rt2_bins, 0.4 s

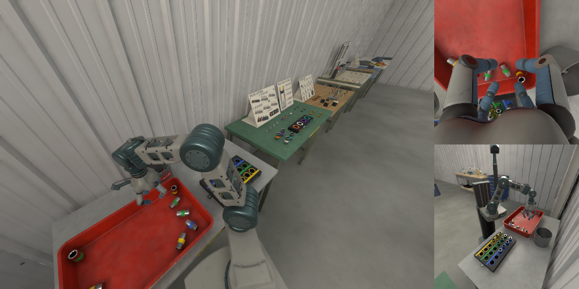R 478 251 972, 5 -4 -100, 79 -61 7, 56, tips 0 -37 157, 38 0 158, 0 38 157, -37 0 158. Base. Camera 19 130 1561, 72 -31 -63, -39 -92 0

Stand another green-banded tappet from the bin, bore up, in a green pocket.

0 110 203 121 149 125 134 165 128 128 128 128 128 128 128 128 128 128 128 128 128 128 128
